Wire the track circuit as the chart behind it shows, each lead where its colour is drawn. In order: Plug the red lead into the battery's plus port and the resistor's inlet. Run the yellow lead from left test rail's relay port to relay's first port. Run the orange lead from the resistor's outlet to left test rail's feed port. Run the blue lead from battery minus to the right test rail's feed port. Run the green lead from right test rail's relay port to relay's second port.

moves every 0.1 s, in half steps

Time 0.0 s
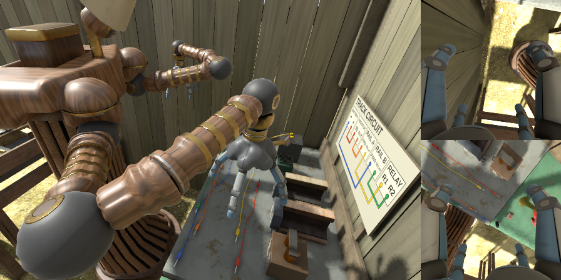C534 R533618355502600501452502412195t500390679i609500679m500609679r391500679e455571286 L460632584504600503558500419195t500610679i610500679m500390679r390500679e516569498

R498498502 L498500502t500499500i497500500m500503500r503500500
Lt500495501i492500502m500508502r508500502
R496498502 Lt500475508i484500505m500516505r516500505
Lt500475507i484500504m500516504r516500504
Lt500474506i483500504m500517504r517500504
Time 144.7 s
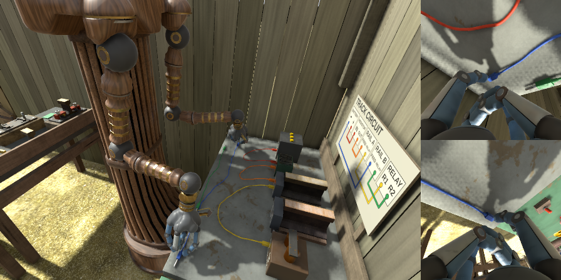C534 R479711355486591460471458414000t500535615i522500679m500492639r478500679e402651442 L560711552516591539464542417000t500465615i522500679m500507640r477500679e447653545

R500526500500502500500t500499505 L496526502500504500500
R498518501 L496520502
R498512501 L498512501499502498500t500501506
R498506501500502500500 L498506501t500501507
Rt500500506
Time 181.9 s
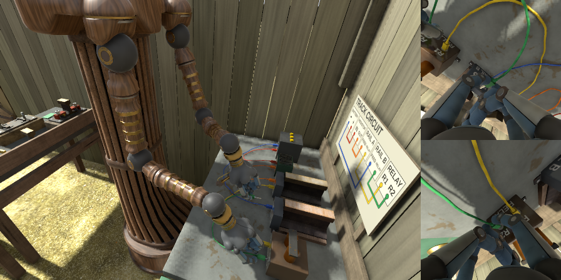C534 R552706350559579482575438476000t500535614i515500679m500493639r485500679e428654427 L554686407540591487414542528000t500465615i514500679m500507639r485500679e498643515

R499498503t500499506i491500497r508500498
Ri493500497r509500497
Rt500499507i489500494r511500495
Ri488500493r512500493
Ri486500492r514501491
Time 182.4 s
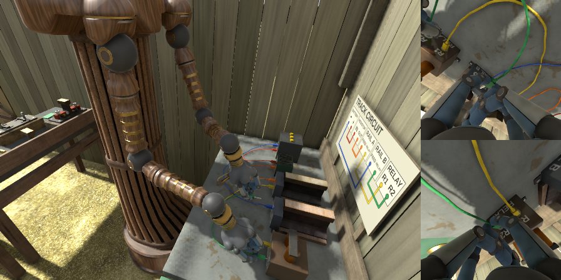C534 R551706350559579482575438476000t500535614i511500679m500492639r490500679e428654427 L554686407540591487414542528000t500465615i514500679m500507639r485500679e498643515

Ri486501491
Rt500499505r514501491
hold
hold
R506496500
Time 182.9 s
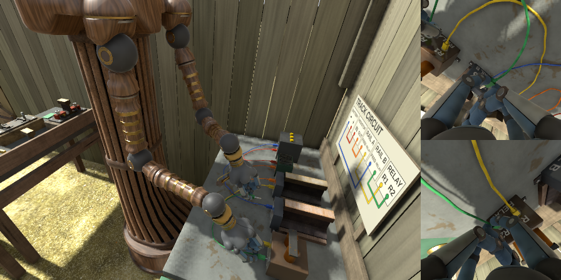C534 R552706350559579482575438476000t500535614i511500678m500492639r490500678e427654427 L554686407540591487414542528000t500465615i514500679m500507639r485500679e498643515

R514494497
R518492497
R520492496
R522494495
R522496495
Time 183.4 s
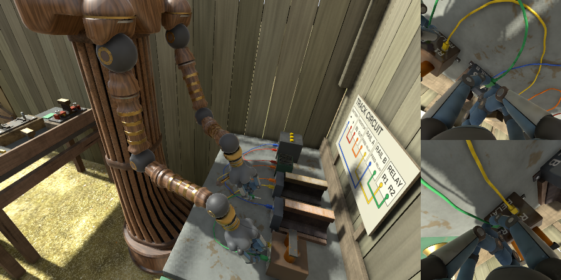C534 R555705348558579482575439476000t500534614i511497678m500492639r490497678e432654426 L554686407540591487414542528000t500465615i514500679m500507639r485500679e498643515

R520494496
R518494497i493506497r507506497
R509498501i490511496r511511495
R498500505i491511497r511511495
R491502506t500500507i490511496r512511494
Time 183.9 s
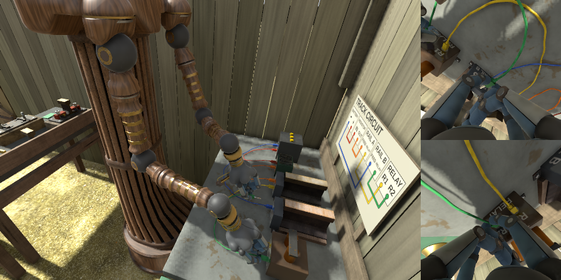C534 R555705348558579482576439476000t500534614i511498679m500492639r489498679e432654425 L554686407540591487414542528000t500465614i514500679m500508639r485500679e498643515

R490500506i487510493r514510492
R493498505i486508491r514509491
hold
R502494504
hold
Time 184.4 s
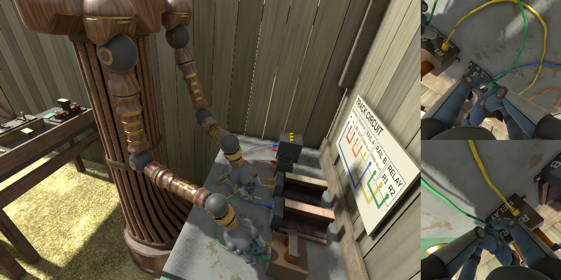C534 R554706349558579482575439476000t500535615i510506679m500493640r489506679e430654426 L554686407540591487414542528000t500465615i514500679m500507639r485500679e498643515

Rt500499505i507500501r493500501
hold
Rt500499506r493500501
Ri507500500r493500500
Rt500500507i507499500r493499500
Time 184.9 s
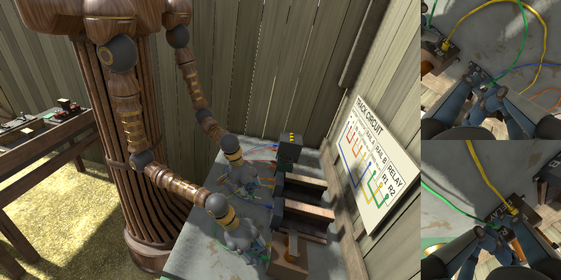C534 R554705349559579482575438476000t500535614i518506679m500492639r481505679e430654426 L554686407540591487414542528000t500465614i514500679m500508638r485500679e498643515

Ri505497500r496497500
Ri503496500r498496500
Rt500499507i501496500
Rt500499506r500498500
Rt500499505
Rr500499500
Rt500499506
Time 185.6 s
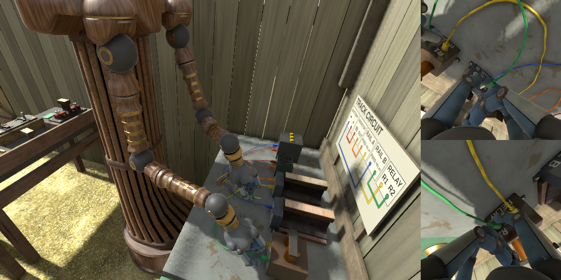C534 R554706349559579482575438476000t500535614i522501679m500493639r478500679e430654426 L554686407540591487414542528000t500465614i514500679m500507639r485500679e498643515

hold
R495496504t500499507 L499500503
R481486508502500504500i501499500 L498508496
R464472512501500508500 L500520489
R445460518502500510500 L506532483
R430452524505500513500t500499505 L509542479
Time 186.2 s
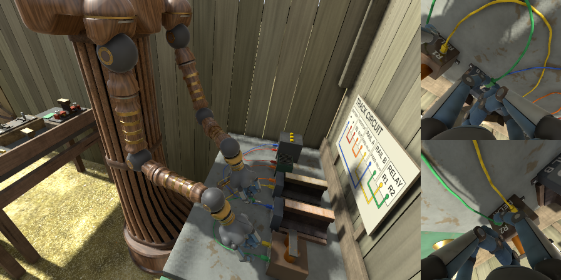C534 R547700351555582482578442476000t500535615i522500679m500493640r478500679e426654428 L555691405540591487414542528000t500465615i514500679m500507639r485500679e498642513

R421452528506500515500 L514546481
R421458528504500516500 L517544484
R430470524504500516500t500499506 L517538489
R444480521505500513500 L515528494
R461488516505498511500t500500507 L512518497
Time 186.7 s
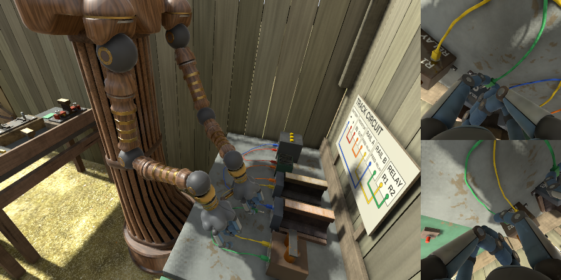C534 R527691358544589486584454473000t500535614i523500679m500492639r478500679e416654431 L559702400540591488414542528000t500465614i514500679m500508638r485500679e501640509

R474494511504498509500 L506512500
hold
R497498503
Rt500499505
L499498503
L501498502
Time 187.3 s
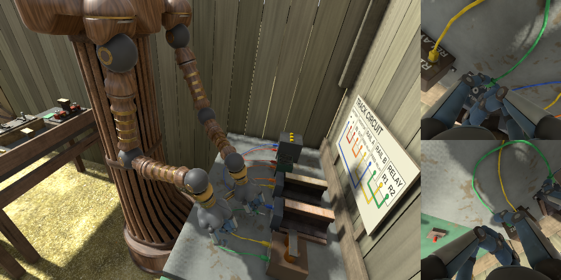C534 R524691359541591488586458473000t500535614i523500679m500493640r478500679e416654431 L560704400540591487414542528000t500465615i514500679m500507639r485500679e501640509

Rt500499506 L507498501500502500500
L514498498500504500500e518492497
Rt500500507 L520498496500504500500
L522496495
L517496495
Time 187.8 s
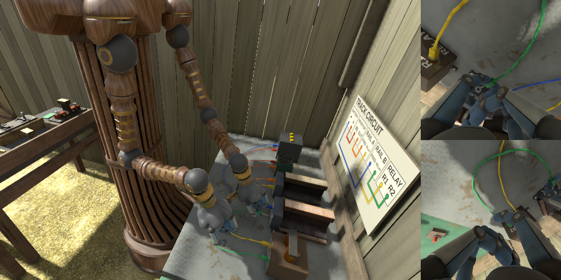C534 R524691359540591488586458473000t500535615i523500679m500492639r478500679e416654431 L565704399540591486414542530000t500465615i514500679m500507639r485500679e505638508

Rt500499507 L514498497
Rt500499505 L510498498
L510496498
L509498501
Rt500499506 L507498501
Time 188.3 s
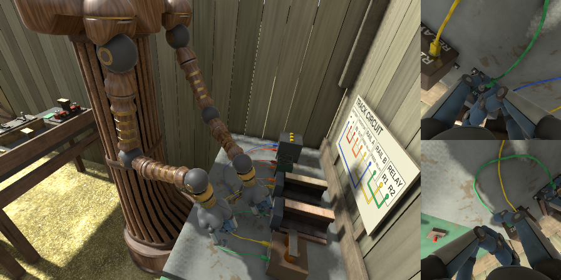C534 R524691359541591488586458473000t500535614i523500679m500493639r478500679e416654431 L568704398540591486414542530000t500465615i514500679m500507639r485501679e507636506

L503498501
Rt500499507
hold
hold
L506498500
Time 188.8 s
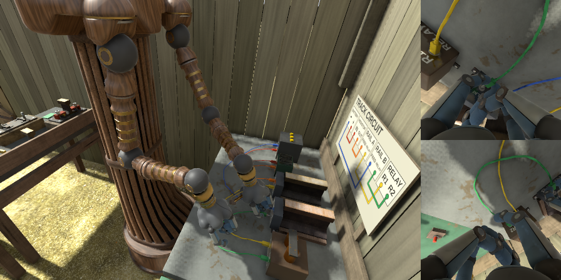C534 R524691359541591488586458473000t500535615i523500679m500493640r478500679e416654431 L569704397540591486414542530000t500465615i514500679m500507639r485501679e507636506

Rt500499505 L516496498
L518496497
L514496497
Rt500499506 L510496498
hold
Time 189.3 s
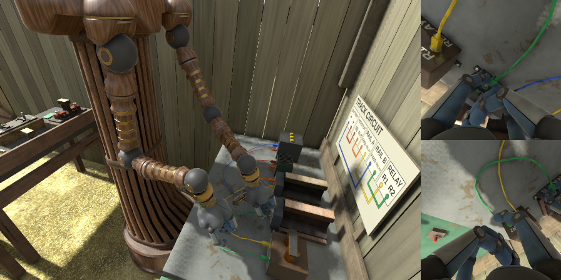C534 R524691359540591488586458473000t500535614i523500679m500492639r478500679e416654431 L572704396540591486414542530000t500465614i514501679m500507639r486503679e509634504

Rt500500507
hold
Li507500500r493500500
Lt500501506
Rt500499505 Lt500501505
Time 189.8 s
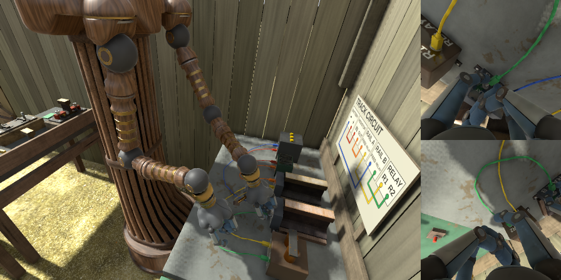C534 R524691359540591488587458473000t500535615i523500679m500493640r478500679e416654431 L573704396540591486414542530000t500465615i519501678m500507639r481503679e509634504

Li507500500r493499500
Li503499500r497498500
Rt500499506 Lt500501506r499497500
Lt500500508
Rt500500507
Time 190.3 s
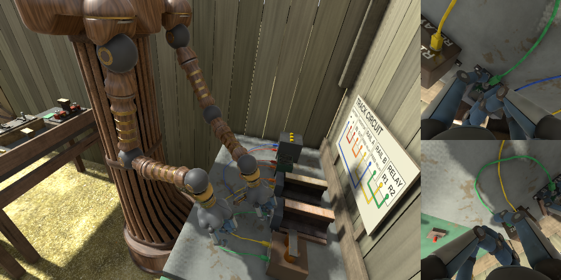C534 R524691359541591488586458473000t500535614i523500679m500492639r478500679e416654431 L573704396540591486414542530000t500465614i523501678m500508638r477501679e509634504

hold
Lt500501507
Rt500499507 Lt500501505
Rt500499505
Lt500501505
L497500503t500501506
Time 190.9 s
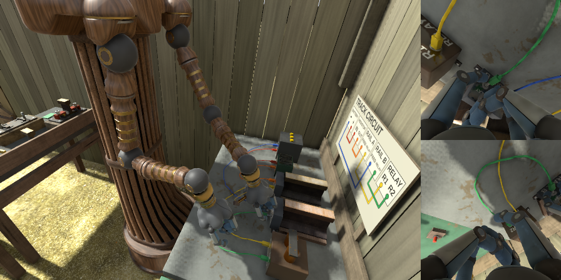C534 R524691359541591488586458473000t500535615i523500679m500493639r478500679e416654431 L573704396540591486414542530000t500465614i523501678m500508639r477500679e509634504

Rt500499506 L486506508496500491500
L475510512492500481500t500501507
Rt500499507 L469512515494500479500
L470512512494500479500
L476512510492500481500
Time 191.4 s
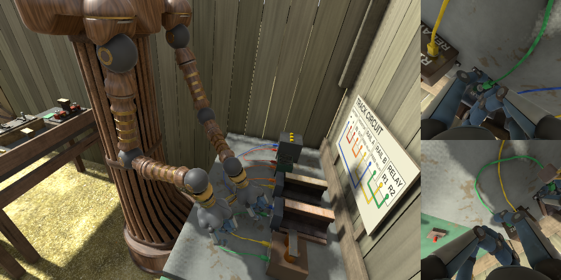C534 R523690359541591488586458473000t500535615i523500679m500492639r478500679e416654431 L567707398554582481422557527000t500465615i523500678m500508639r477500679e501640511

L483508507494500485500t500501505
Rt500499505 L491502506496500491500
hold
Lt500500506
Rt500499506
Lt500500508i493500500r507500500
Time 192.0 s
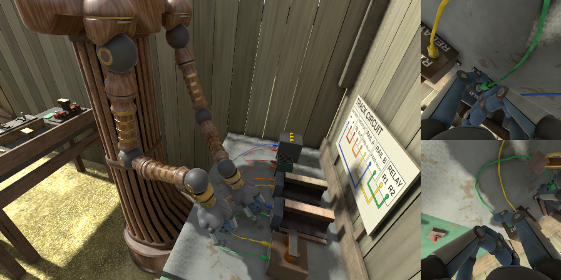C534 R524691359540591488586458473000t500535614i523500679m500492639r478500679e416654431 L566708399558579480426562526000t500465614i523500678m500508638r478500679e497643514

Rt500500507
Li493500499r507500499
Lt500501507i493500499r507500499
Lt500501505i493500499r507500498
Rt500499505 Li493500499r508500498
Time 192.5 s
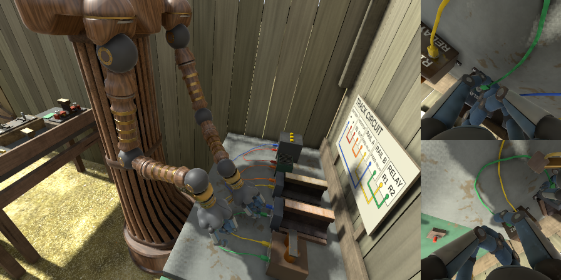C534 R524691359540591488586458473000t500535615i523500679m500493640r478500679e416654431 L566708399558579480426562526000t500465614i512500678m500507639r488500678e497643514

Li492500497r507500497
Lt500501506i490499496r509499497
Rt500499506 Li489499495
Lt500501507i488498494r510498496
Rt500500507 Li486498492r512498494
Lr514498491
